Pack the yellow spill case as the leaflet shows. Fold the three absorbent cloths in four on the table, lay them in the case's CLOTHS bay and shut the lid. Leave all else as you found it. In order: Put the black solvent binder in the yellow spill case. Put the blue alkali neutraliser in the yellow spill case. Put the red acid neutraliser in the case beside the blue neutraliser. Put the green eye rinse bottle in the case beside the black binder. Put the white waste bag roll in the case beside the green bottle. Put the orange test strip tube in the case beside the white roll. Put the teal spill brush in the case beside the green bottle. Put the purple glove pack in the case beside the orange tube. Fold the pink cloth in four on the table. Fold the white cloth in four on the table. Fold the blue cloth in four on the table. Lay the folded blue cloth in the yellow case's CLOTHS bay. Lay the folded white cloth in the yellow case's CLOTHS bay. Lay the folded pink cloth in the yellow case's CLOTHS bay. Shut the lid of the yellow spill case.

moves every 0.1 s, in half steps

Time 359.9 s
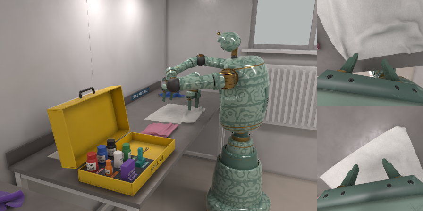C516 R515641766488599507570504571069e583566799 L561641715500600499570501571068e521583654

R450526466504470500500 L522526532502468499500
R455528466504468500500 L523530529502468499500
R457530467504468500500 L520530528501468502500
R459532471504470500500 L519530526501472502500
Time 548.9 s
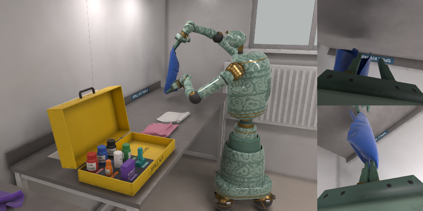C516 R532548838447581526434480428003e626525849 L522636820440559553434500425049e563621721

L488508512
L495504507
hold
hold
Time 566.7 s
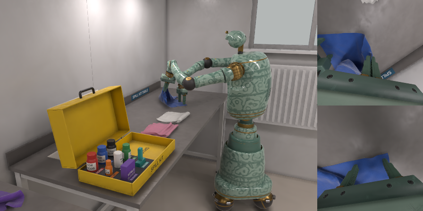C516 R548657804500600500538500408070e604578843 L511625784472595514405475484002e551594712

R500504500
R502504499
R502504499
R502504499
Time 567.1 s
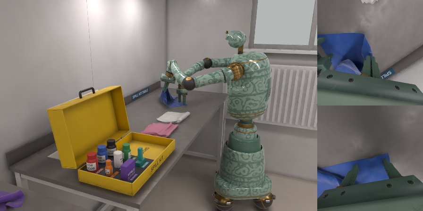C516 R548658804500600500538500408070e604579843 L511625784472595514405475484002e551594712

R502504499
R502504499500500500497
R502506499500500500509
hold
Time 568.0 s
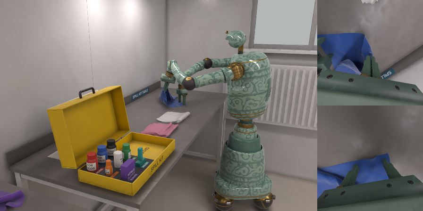C516 R548658804500600500538500408068e604579842 L511625784472595514405475484002e551594712

R501504502500500500492
R502504504
R500504504500500500496
hold
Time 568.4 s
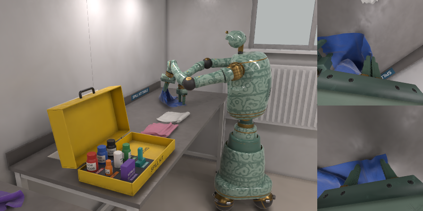C516 R548658805500600500538500408057e604579843 L511625784472595514405475484002e551594712

R499504503500500500496
hold
R502504504500500500496
R500504504
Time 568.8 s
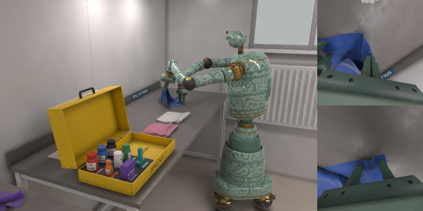C516 R547658805500600500538500408049e604579843 L511625784472595514405475484002e551594712

R500504504500500500495
hold
R500504504500500500496
hold
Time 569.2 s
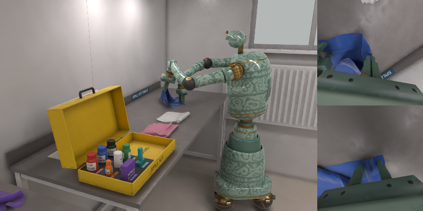C516 R547658806500600500538500408040e604579843 L511625784472595514405475484002e551594712

R500504504500500500496
hold
R500504504500500500496
hold
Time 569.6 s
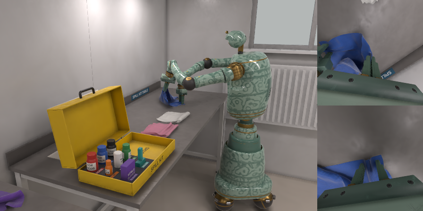C516 R547658806500600500539500408032e604579843 L511625784472595514405475484002e551594712

R500504504500500500496
R500504504
R500504504500500500495
R500504504
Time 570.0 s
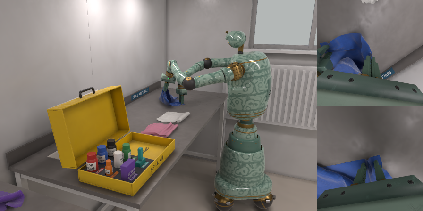C516 R547658806500600500539500408023e604579844 L511625784472595514405475484002e551594712

R500504504500500500496
R500504504
R500504504502500499496
R501504506
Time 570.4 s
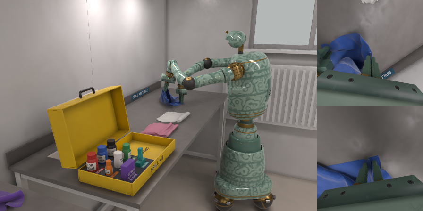C516 R547658807500600500539500408015e604579844 L511625784472595514405474484002e551594712

R500504504500502500492
R500504504500502500492
R500504504500500500495
hold
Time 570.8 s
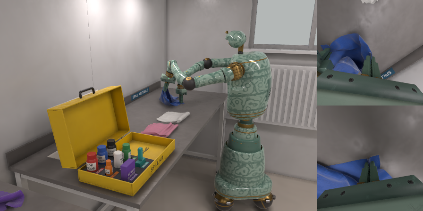C516 R546658808500600500539500408003e604579844 L511625784472595514405475484002e551594712

hold
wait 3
R501490506501498502500 L503490501
R500474513502496504500 L503482501
R501456520504492505500 L504474503501498502500
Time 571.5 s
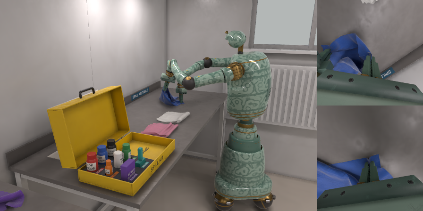C516 R546656809499600501540501408003e605577846 L511623784472595514405475484002e551593712

R502444523505490506500 L506468504
R503438525505490506500 L508462503
R502436526505488506500 L508462503501500502500
R500434527505488506500 L506460504
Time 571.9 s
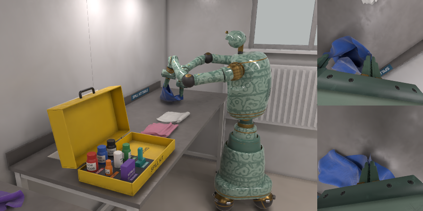C516 R546643814494600504547507412003e607568852 L512616785471595514405473483002e550589713

R502434526505488506500 L506462504
R502434526506488508500 L506462504
R502436526506488508500 L506460504501500502500
R502436526505488506500 L506460504
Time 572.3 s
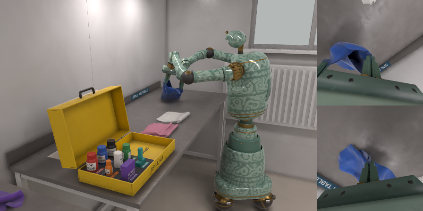C516 R546629820487599507554513417003e611558857 L514608786470594514405473483002e550584714

R501434529505488506500 L506460504501500502500
R499436530506488508500 L504462505
R498438532506486508500 L503462505501500502500
R497438535508486507500 L500460509503500505500
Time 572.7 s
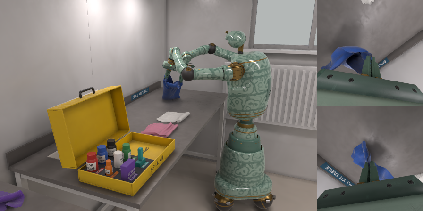C516 R546615827481598510561520423003e616549861 L514600787469594515406471482002e549578715

R496440538510486506500 L499460512504500505500
R494440538511486508500 L496460511504500505500
R493440541511484508500 L495460512504500507500
R493442541511484508500 L495462512504500507500
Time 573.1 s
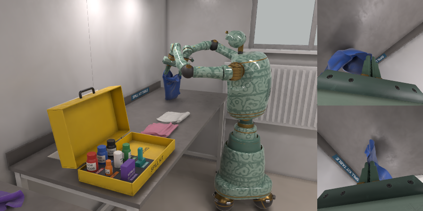C516 R545603835474596514568528432003e621542864 L513591789465592517407468482002e549574717

R493442541511486508500 L496460511503500505500
R493440541512486507500 L496460511503500505500
R493440541512486507500 L495460512504500507500
R492440539511484508500 L495460512504500507500
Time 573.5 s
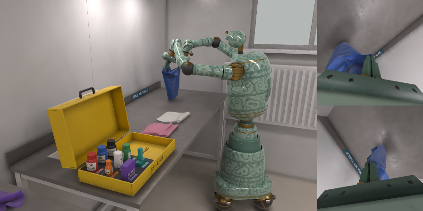C516 R543590844467593519573537443003e626536866 L512583792461590519408464481002e549569720

R493440541511484508500 L495460512503500505500
R493440541511486508500 L495460512503500505500
R492444539511486508500 L495460512504500507500
R485446538511486508500 L486462513504498507500
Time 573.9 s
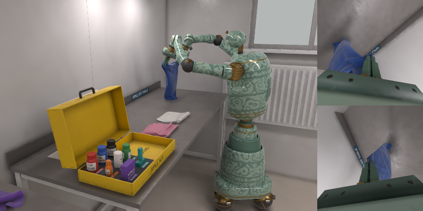C516 R541577853460589521576546454003e631532868 L510574795457588521410461480002e550565724

R478452537512486510500 L479466517504498509500
R466458539511492514500 L466468521507500514500
R456466537512498521500 L457472526510500520500
R448470534511500523500 L446476526511500523500
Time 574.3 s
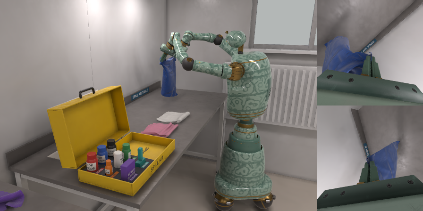C516 R534568861449582526574557463003e631532867 L503568799449583525414454478002e551564730

R442474533511500523500 L441476529512500525500
R447478528511500522500 L446478526511500523500
R454482525510500520500 L453482523510500520500
R467484518507500514500 L466486517507500514500
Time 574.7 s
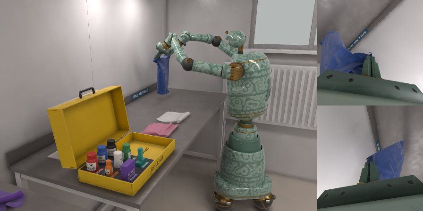C516 R522564868438572531564569468003e627535866 L491563805438572531422443474002e552565734

R478488513505500511500 L477488511505500511500
R487494506 L487492506
L496498502502500504500
R502498499
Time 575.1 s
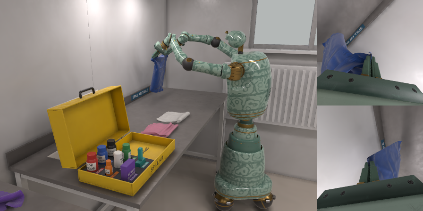C516 R519563870435568533561573470003e625536865 L488562807434568532425440473002e552565736

hold
hold
L502498499
hold
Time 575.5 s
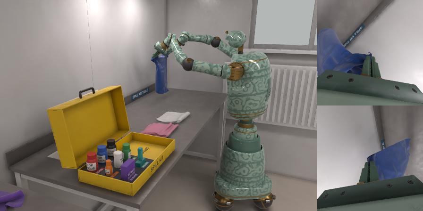C516 R519563870435568533561573470003e625536865 L488562807434568532425440473002e552565735

hold
hold
hold
hold
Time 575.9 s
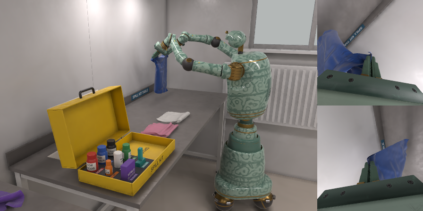C516 R519563870435568533561573470003e625536865 L488562807434568532425440473002e552565735

hold
hold
hold
hold
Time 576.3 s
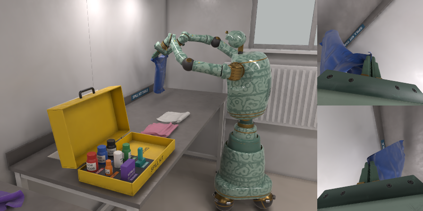C516 R519563870435568533561573470003e625536865 L488562807434568532425440473002e552565735

hold
hold
hold
hold
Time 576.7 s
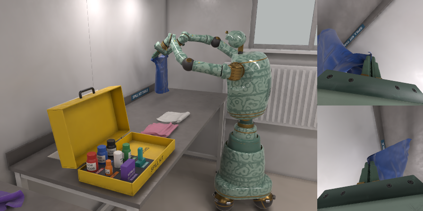C516 R519563870435568533561573470003e625536865 L488562807434568532425440473002e552565735

hold
hold
hold
hold
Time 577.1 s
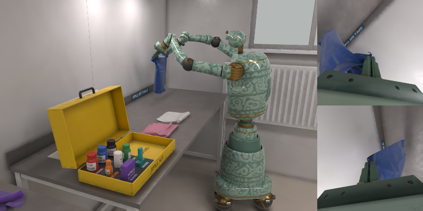C516 R519563870435568533561573470003e625536865 L488562807434568532425440473002e552565735

hold
hold
hold
hold
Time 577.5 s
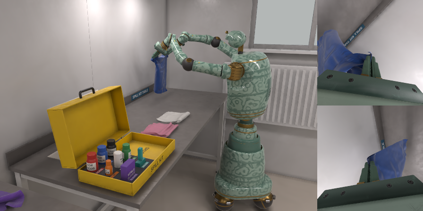C516 R519563870435568533561573470003e625536865 L488562807434568532425440473002e552565735

hold
hold
hold
hold
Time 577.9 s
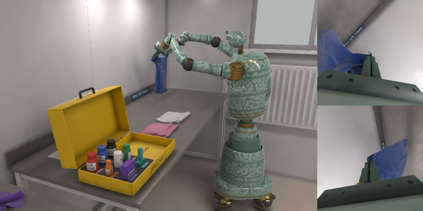C516 R519563870435568533561573470003e625536865 L488562807434568532425440473002e552565735

hold
hold
hold
hold
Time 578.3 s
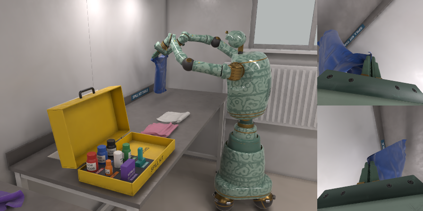C516 R519563870435568533561573470003e625536865 L488562807434568532425440473002e552565735

hold
hold
hold
hold
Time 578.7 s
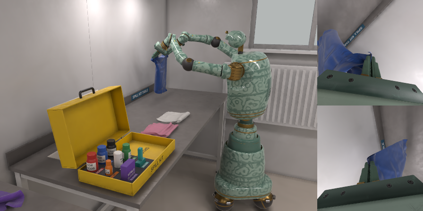C516 R519563870435568533561573470003e625536865 L488562807434568532425440473002e552565735

hold
hold
hold
L501498497504494498500
L501498497511488495500
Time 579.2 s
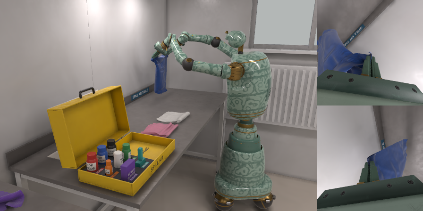C516 R519563870435568533561573470003e625536865 L488562807434568532425441471002e552565736

L501498497516484492500
L500500496520480490500
L499498494521476488500
L499498494521474488500
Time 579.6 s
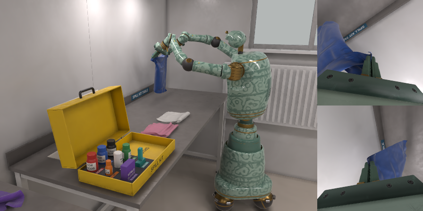C516 R519563870435568533561573470003e625536865 L487562806435569532426452453002e552565736

L500498496523474489500
L500498496523474489500
L500498496523474489500
L500498496523474489500
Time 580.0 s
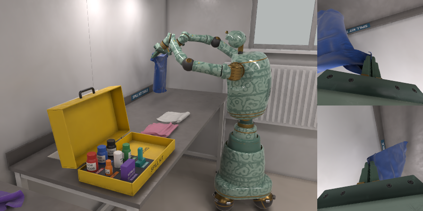C516 R519563870435568533561573470003e625536865 L487562805435569531434468432002e552565736

L500498496522476487500
L499498494522476487500
L500498496523474489500
L500498496523474489500
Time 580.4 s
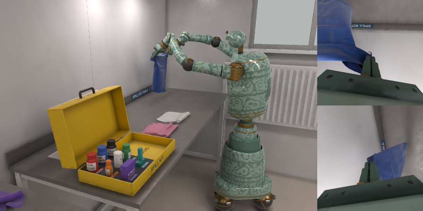C516 R519563870435568533561573470003e625536865 L487562804435570531446488416002e552565736

L500498496523474489500
L499500494522474487500
L499500494522476487500
L502498495523476489500
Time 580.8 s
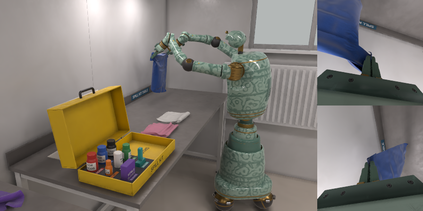C516 R519563870435568533561573470003e625536865 L486562803436571531463507407002e552566736

L502498495520478490500
L500498496516482492500
L499498498514486493500
L501500497509488496500
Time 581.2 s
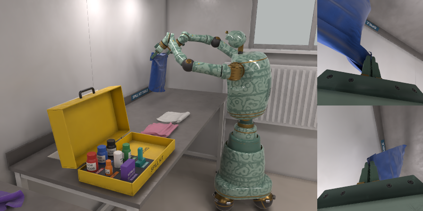C516 R519563870435568533561573470003e625536865 L486562802437571532477522405002e552566736

L501500497505494497500
L502498499502498499500
hold
hold
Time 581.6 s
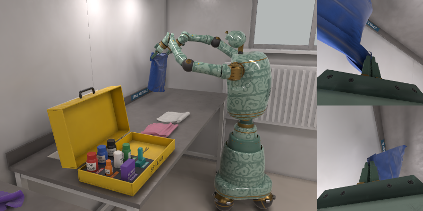C516 R519563870435568533561573470003e625536865 L486562802437571531480524405002e552566736

hold
hold
hold
hold
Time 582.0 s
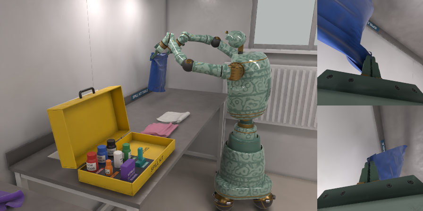C516 R519563870435568533561573470003e625536865 L486562802437571531480524405002e552566736

hold
hold
hold
hold
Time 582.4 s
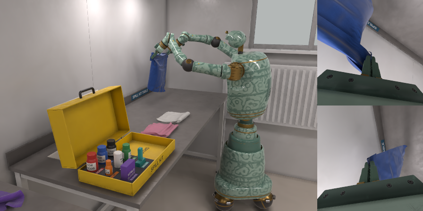C516 R519563870435568533561573470003e625536865 L486562802437571531480524405002e552566736

hold
hold
hold
hold
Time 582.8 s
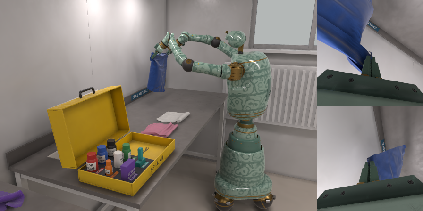C516 R519563870435568533561573470003e625536865 L486562802437571531480524405002e552566736

hold
hold
hold
L502498499505496496500
L502498499510490493500
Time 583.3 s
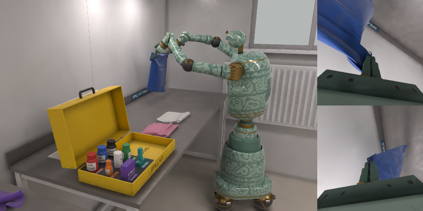C516 R519563870435568533561573470003e625536865 L486562802437571531481525405002e552566736

L502498499515486490500
L503500501519482489500
L503500501520480486500
L503500501520480486500
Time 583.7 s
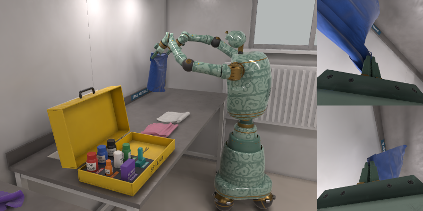C516 R519563870435568533561573470003e625536865 L486562802440572533496539408002e552566737

L502498499522478485500
L502498499522478485500
L502498499522480485500
L503498501522480485500
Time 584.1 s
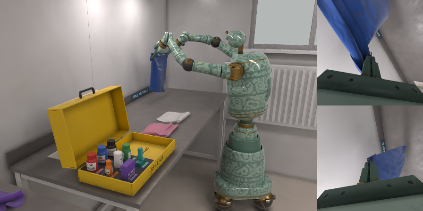C516 R519563870435568533561573470003e625536865 L486562803443574536515552416002e552566737

L502500499522478485500
L502498499520478486500
L502498499522478485500
L503498501522478485500
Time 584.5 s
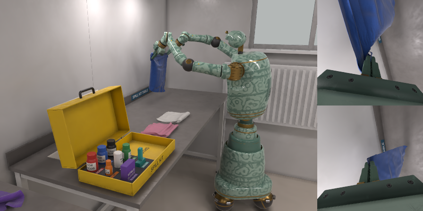C516 R519563870435568532561573470003e625536865 L487562803445574539534562429002e552566737

L503498501522478485500
L502498499522478485500
L502498499522478485500
L502498499520478486500
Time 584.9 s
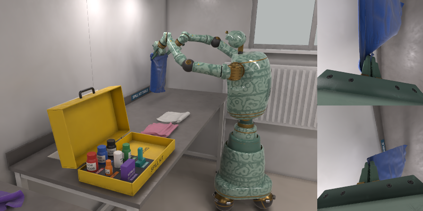C516 R519563869435568532561573470003e625536865 L487562804447574542551567447002e552567737

L502496499522478485500
L502496499522480487500
L499498498519480489500
L498498496514484489500
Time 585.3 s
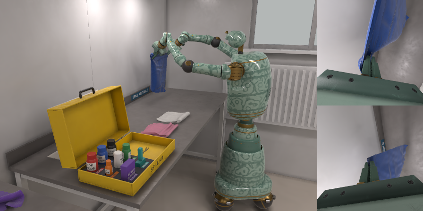C516 R519562869435568532561573470003e625536865 L487562804448572546565568466002e552568736

L501498497512488492500
L501498497509490496500
hold
L500496496502498499500
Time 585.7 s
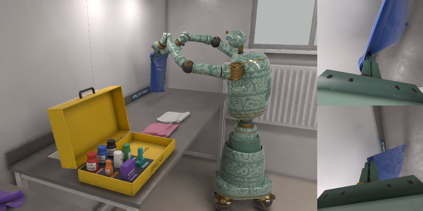C516 R519563869434568532561573470003e625536865 L487562804449572547570567475002e552569736

hold
hold
hold
hold
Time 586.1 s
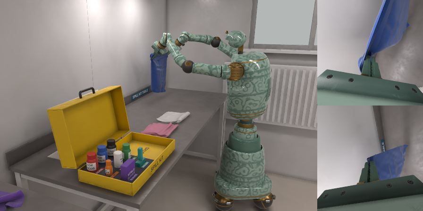C516 R519563869434568532561573470003e625536865 L487562804449572548570566475002e552569736

hold
hold
hold
hold
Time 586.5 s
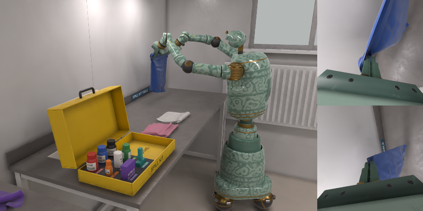C516 R519563869434568532561573470003e625536865 L487562804449572548570566475002e552569736

hold
hold
hold
hold
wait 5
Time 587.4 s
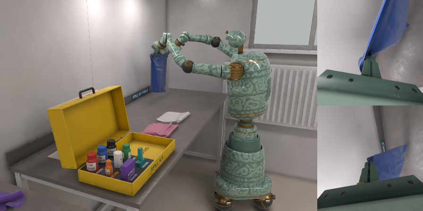C516 R519563869434568532561573470003e625536865 L487562804449572548570566475002e552569736

L498498496504504500500
L499498498510510497500
L499498498516516497500
L499498498521520497500
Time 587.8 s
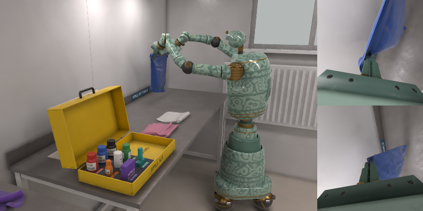C516 R519562869434568532561573470003e625536865 L487562805454569556570567474002e551571734

L499500498522524496500
L499498498524526495500
L502498499524524495500
L502496499524524495500
